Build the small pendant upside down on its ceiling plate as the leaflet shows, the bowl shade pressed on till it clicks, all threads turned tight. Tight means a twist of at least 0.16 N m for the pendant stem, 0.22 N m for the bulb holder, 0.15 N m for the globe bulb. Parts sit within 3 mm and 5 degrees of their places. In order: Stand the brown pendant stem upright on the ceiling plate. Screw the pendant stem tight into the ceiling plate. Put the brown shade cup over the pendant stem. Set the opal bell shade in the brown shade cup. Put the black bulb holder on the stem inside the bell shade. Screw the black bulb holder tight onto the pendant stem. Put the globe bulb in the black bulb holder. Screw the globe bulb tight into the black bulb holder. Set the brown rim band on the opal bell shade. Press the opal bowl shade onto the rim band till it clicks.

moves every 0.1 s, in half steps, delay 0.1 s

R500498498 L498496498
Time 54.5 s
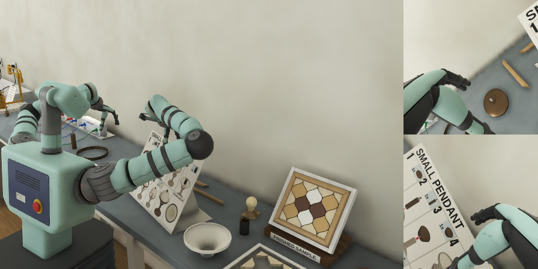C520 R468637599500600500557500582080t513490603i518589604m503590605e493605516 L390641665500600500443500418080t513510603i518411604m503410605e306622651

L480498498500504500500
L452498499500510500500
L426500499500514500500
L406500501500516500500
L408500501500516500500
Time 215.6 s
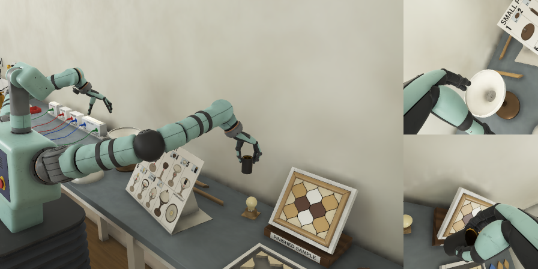C520 R536632554500600500600500507030t512519605i518561605m503562606e458600502 L375630686501600500405501468080t513511603i518411604m503410605e282609675

R498478498t501515496i499491498m500493498
Rt501514497i499492498
hold
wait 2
Rt502515496
R496496500i500491498
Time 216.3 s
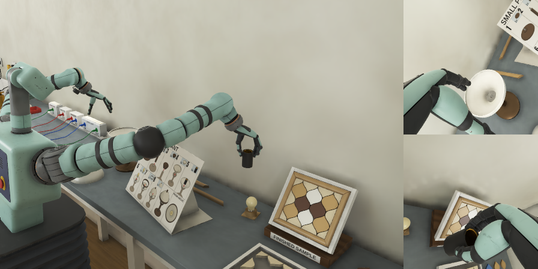C520 R536628554500600499600500507030t512518605i518561605m503562606e457598504 L375630686501600500405501468080t513511603i518411604m503410605e282609675

Rt502516496
Rt501517496i499490498m501492498
Rt501518496i499489498
hold
R496494498
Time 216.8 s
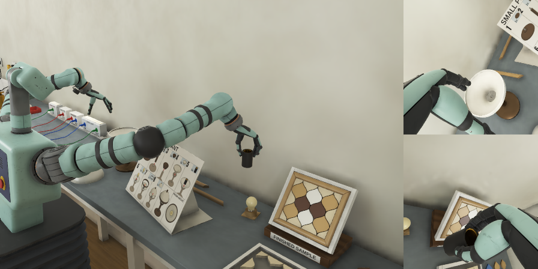C520 R536628554500600499600500507030t513518605i518561605m504562606e457598504 L375630686501600500405501468080t513511603i518411604m503410605e282609675

R496488498t501517496i500490498e500494502 L496490498e504498500
R496480498t501516496i500491498m500493498e498488502 L496480498e506490497
R498482498t501514497i499492498m500494498e498490504 L498482498e506488497
Rt501513497i499493498e503502508 L498494498
Rt501512497
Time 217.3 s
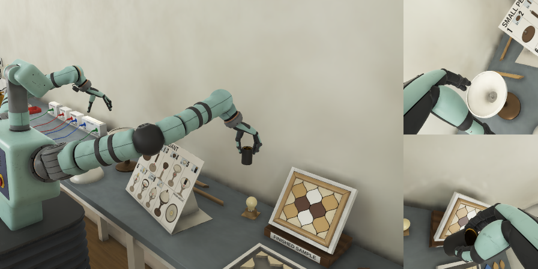C520 R535625554500600500600500507030t513518605i518561605m503562605e457596504 L375627685501600500405501468080t513511603i518411604m503410605e282607675

Rt501513497i500493499
Rt501516496i500492498
R496496498t501519495i499490498m500492498
Rt501520495i499489498 B500501500
B501506500
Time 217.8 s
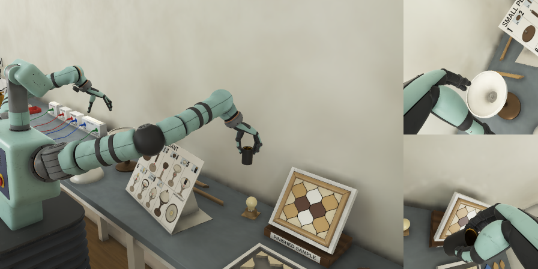C520 R536625555500600499600500507030t513518604i518561605m503561605e457596504 L375628686501600500405501468080t513511603i518411604m503410605e282607674

Rt501519495 B502515500
R494494505t501518496i500490498 B503524500
Rt501516496i500491498m501493498 B504533500
Rt501515496 B505541500
Rt500514497i499492498 B506548500
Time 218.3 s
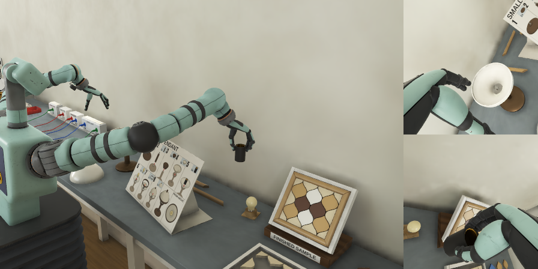C520 R529626564500600500600500507030t513518604i518561605m503562605e451596513 L368628695500600501405500468080t513511603i518411604m503410605e276607683

Rm500494498 B507554500
B507559500
Rt501515496m500493498 B508562500
Rt501516496 L496498500 B508565500
Rt501517496i500491498 B508567500
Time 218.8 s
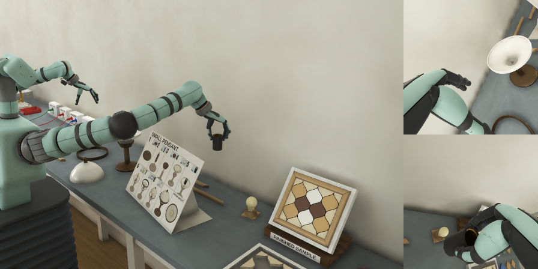C520 R509625590500600500600500507030t512518604i518561605m503562605e433596537 L348628722500600501405501468080t513511603i518411604m503410605e257607708

Rt501518496 B509567500
Ri499490498m501492498 B509565500
B508562500
Rt501517496i499491498 B507559500
B506554500
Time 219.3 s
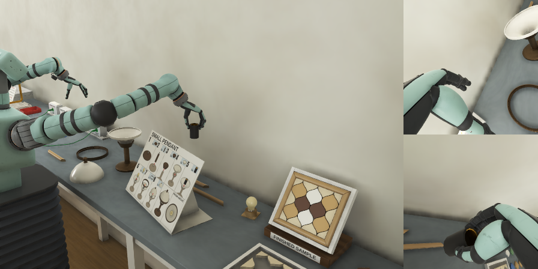C520 R487625620500600499600500506030t512518605i518561605m504562605e411596567 L326628752501600500405501468080t513511603i518411604m503410605e235607737

Rt501515496i500492498m500493498 B506547500
Rt501515497 B505540500
B504532500
Rt501516496 B503523500
B502514500
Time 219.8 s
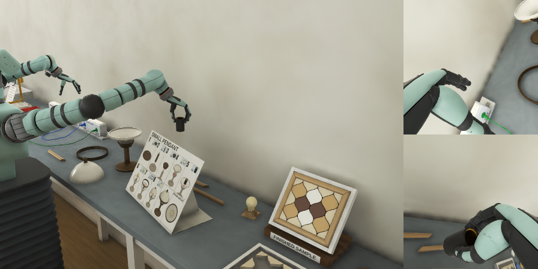C520 R472625639500600499600500506030t512518605i518561605m503562605e395596587 L311628771501600500405501468080t513511603i518411604m503410605e220607757

B501506500
hold
hold
hold
hold
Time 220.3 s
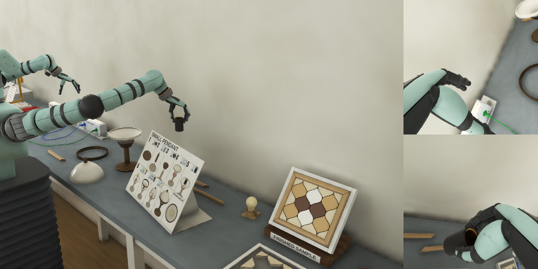C520 R472625640500600500600500506030t513518604i518561605m503562605e393596590 L311628771500600501405501468080t513511603i518411604m503410605e218607761

hold
hold
hold
hold
R474504517500488500500 L521514486498502498500
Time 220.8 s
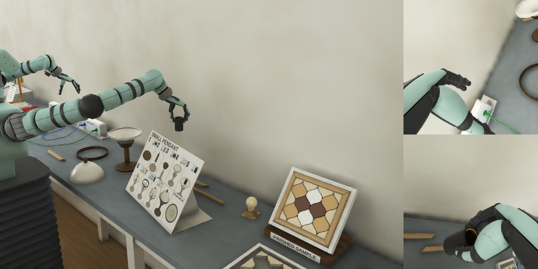C520 R472625641500600499600500506030t513518604i518561605m503562605e393596590 L311628772501600500405501468080t513511603i518411604m503410605e218607761

R448510541500476500500 L546532475496502496500
R430514559500468500500t502517496i499491499m500492498 L563544469494502497500
R418518569500462500500 L575552464492504497500
R413520573500456502500 L578556460491504495500
R411520573502456502500t501516496m501493498 L580558460493504495500
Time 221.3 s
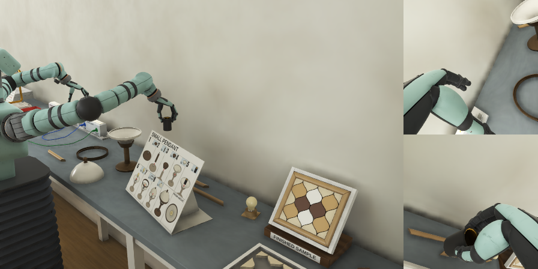C520 R455630655501600499594500533030t513518605i518561606m503562605e392597585 L327640764503600494404501470080t513511603i518411604m503410605e230614764

R409520572502456502500t501514497i500493498 L580558458493504495500
R409520574500454502500t500512497m501494498 L580558458491504493500
R409520574500454502500t500511498i500495499 L580558460491504493500
R409520576502454502500i499494499 L582558460491504495500
R409520576502454502500t501515497i499492499 L582560460491504495500
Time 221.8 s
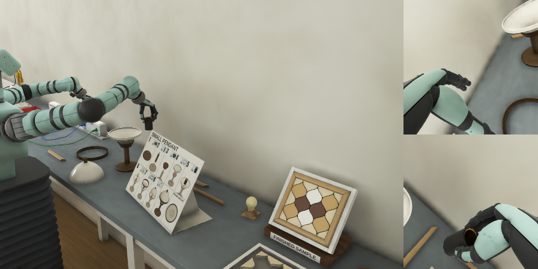C520 R431637675501600499572500570031t513518605i518561605m504561605e393598587 L350656752506599486403502474080t513511603i518411604m503410605e250626765

R409520574500454502500t501517496m500493498 L580560460493504493500
R409520574500456500500i500492498 L580558460493504493500
R411522573502458500500t500515496 L580558460491502495500
R420534564502462502500t500514497i500493498m501494498 L580558460491502495500
R435548551500470502500 L580558458491504493500
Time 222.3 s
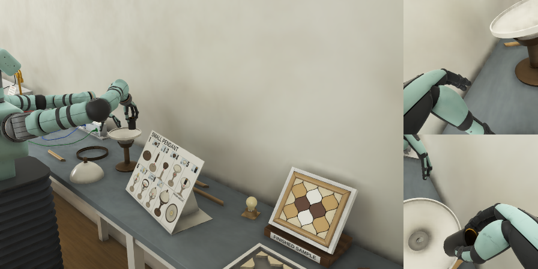C520 R408644696501600500538500593030t513518605i518561605m503561605e396602599 L373674741509597477403504477080t513511603i518411604m503410605e271639757

R463554528500482500500t501516497i499492499m500493498 L578560454487504491500
R487552507t501517496i499491499 L569558447479502490500
R496530498502500502500t501518495i499490498 L552554436467500487500
Rt501516496i500491498 L537548428456500484500
Rt501514497i500492498m501493498 L524544423452500485500
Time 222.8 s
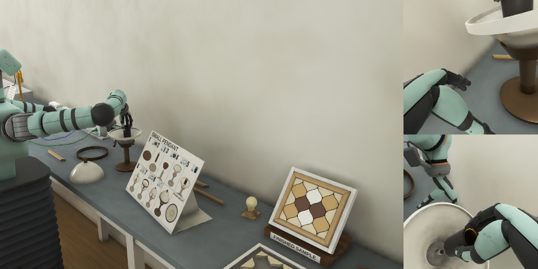C520 R402656701500600500527500596030t513518605i518561606m503562605e398608605 L393690724516588456402507479080t513511603i518411604m503410605e288651742

Rt500513497i500493498m501494498 L518540422452498487500
Rt500512497 L515532426463498490500
Ri499494499 L513524432473498493500
Rt501515497i499492499m500493498 L510514445485500495500
Rt501519495i499490498m500492498 L506506459494500497500
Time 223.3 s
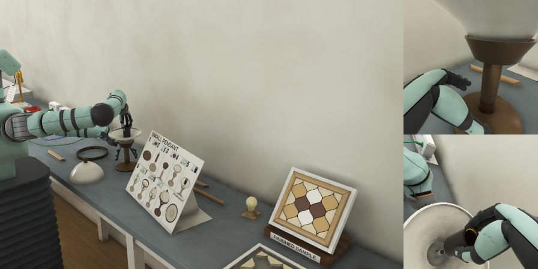C520 R401656701500600500527500596031t513518604i518561605m503562605e398608605 L399699703523566428403508476080t513511603i518411604m503410605e292664727

Rt501520495i499489498 L502500480
Rt501519495
Rt501518496i500490498
Rt501517496i500491498
Rt501516496i500492498m501493498 L496496498
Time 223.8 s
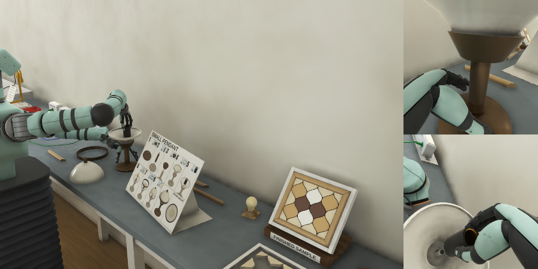C520 R401656701500600500527500596030t513518604i518561606m503562605e398608605 L400700700524564427403508476080t513511603i518411604m503410605e294665724

Rt501514497i499493498
R494498497t501513497m501494498 L498500498
R489502491 L498506496
R489506487t501515497i500492499m500493498 L497510494
R491508489t501517496i500491498m500492498 L498510496
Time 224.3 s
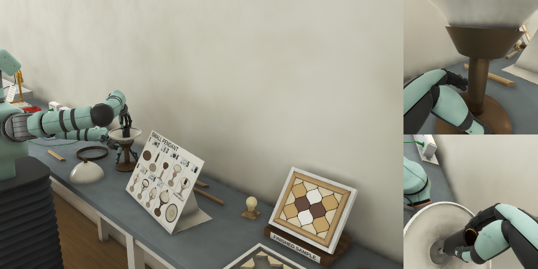C520 R400657700500600500527500596031t513518604i518561605m504562605e398608604 L400701699524564427403508476080t513511603i518411604m503410605e294665723

R491510493500500502500t501518495i500490498 L498510498
R494514499 L496510500
R496516500t501517496i499491498 L496510500
R500514500t501516496
R500512500 Lt496498500
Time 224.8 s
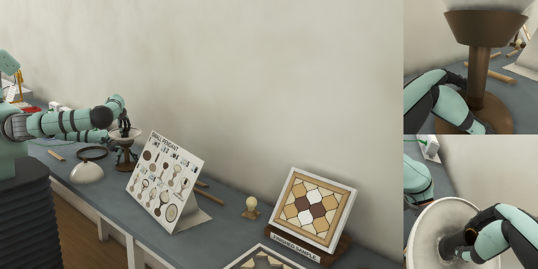C520 R399661699499600501527500596030t513518604i518561605m503562605e398610602 L400703699524564427403509476080t516512603i518411604m506409605e295666721

R500512500i499492499 Lm497502501
R500514500t501515497m501493498 Lt495497501m496502501
R500514500t501517496i500491498 Lt494497501
R502514500t500518496i500490498m500493498 Lm496503501
R504514500 Lt494497501m495504501
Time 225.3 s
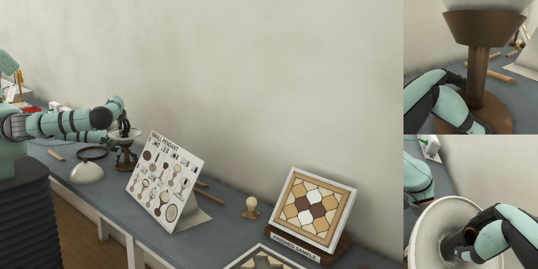C520 R399662699499600501527499596030t514518604i518560605m504561605e398611603 L400703699524564427403509476080t515512603i518411604m506408605e295666720

Rt500519495m500493498 L500506500
Lt494496501m494504501
Rt501517496i499491498 Lt493494502m494504501
R496496500500512498500t501516496i499492498m501493498 Lm495506501
R498496500500534498500t501515496 Lt493493502
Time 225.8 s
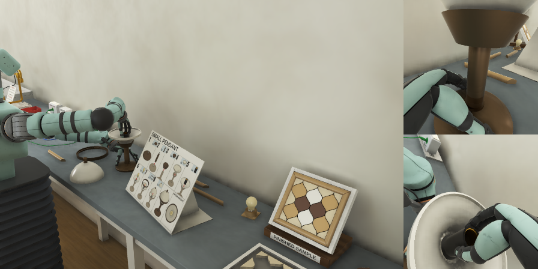C520 R400665699499600500529500596030t512518604i518561605m503562605e398612603 L400703699524564427403509476080t514513602i518411604m504408605e295666721

R498498502500560500500 Lm495507501
R498498502500586500500t502516496m500492498 Lt493492502
R498498502500600500500t502518496i499490498m500491498 Lm496508501
R500498502500604500500t503520495i499488498 Lt492491502
R500498502500606500500m500490497e479466591 Lm496509501
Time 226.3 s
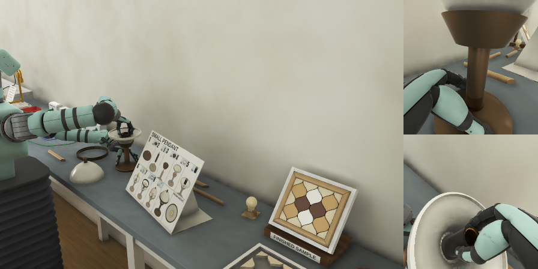C520 R400665699499600501585500552030t512519604i518561605m504562605e398609612 L400703698524564427403509476080t514513603i518411604m503408605e295666721

R500498502498606498500e468458600 Lt492491502
R500498500498606498500t502518495i500489497m500491497e462462598 Lt492490502m496510502
R500498500498606500500t501516496i500491498m501492498
R500496500498604500500t501515496i499492498m501493498 Lm496511502
R500498500500604498500 Lt492490502
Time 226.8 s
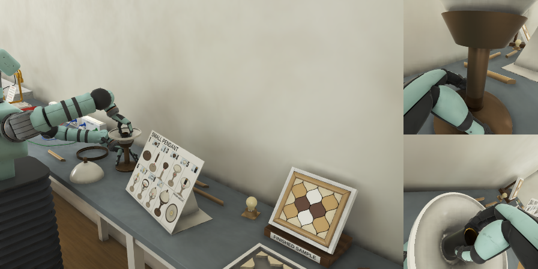C520 R400665699501600501589500455030t513518604i518561605m504562605e390601636 L400703698524564427403509476080t513512603i518411604m503408605e295666720

R500498498500604500500m500493498 Lt492489502m497512502
R500498498500604500500t501516496m500492498
R500498498500602500500t501518496i500490498 Lt492488502m497512502
R500498496500602500500e469522547 Lm497513502
R500498496500602500500
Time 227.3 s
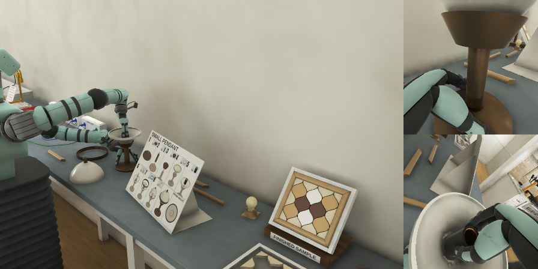C520 R401665699501600500509500400030t513518604i518561605m504562605e381605652 L400703698524564427403509476080t513513603i518411604m503408605e295666721

R498498496500604498500 Lt492487503
R498498498500580500500 Lm497514502
R498498498500534500500t501516496i499492498m500493498 Lt491486503
R498496498500506500500t501514496
Rt501513497i499493499 Lt491485503
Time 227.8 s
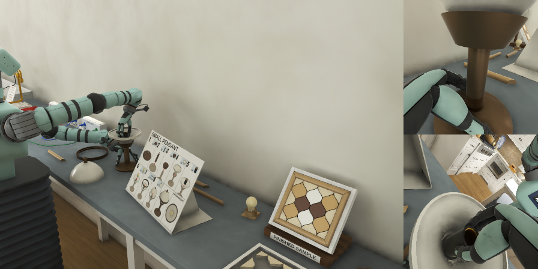C520 R401665699501600499446499416030t513518605i518561605m504562605e377612658 L400703698524564427403509476080t513512602i518411604m503409605e295666721

Lm497515501
Rt500507499i499496499m500497499 Lt491485503
R496498498502496500500t499500500i500499500m500499500e500492498
R496496498502490502500t500499500i500501500m500501500 Lt491484503
R496496498502482502500t500499500i500501500m500502500 Lm497516502
R496498500500456500500t500498500i500502500m500503500
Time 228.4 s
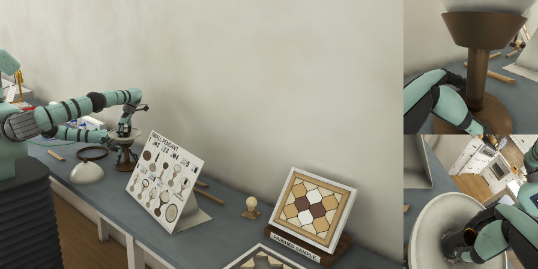C520 R401665699501600500449500414033t513516605i518562606m503562606e377610658 L400703698524564427403509476080t513512603i518411604m503409605e295665720

R498498500500422500500t499498500i500503500m500503500 Lt491483503
R498498500500400500500t499497500i500504500
R498498500500394500500t499497500 Lm498517501
R500498500500394500500i500501500 Lt491483502
R500498500498394500500e524470457
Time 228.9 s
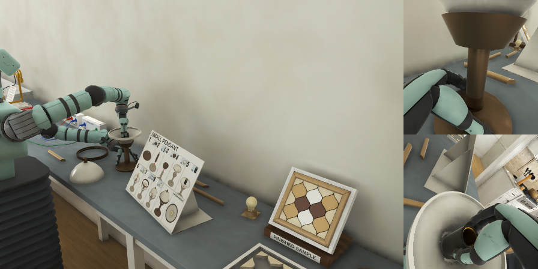C520 R400665699500600500521500402040t513513605i518566606m503566606e379601653 L400703699524564427403509476080t513511603i518411604m503409605e295665720

R500498500498394500500 Lm497518501
R500498500500394500500
R498498500500394500500
R498498500500396502500
R498500500500396502500 Lt491482503
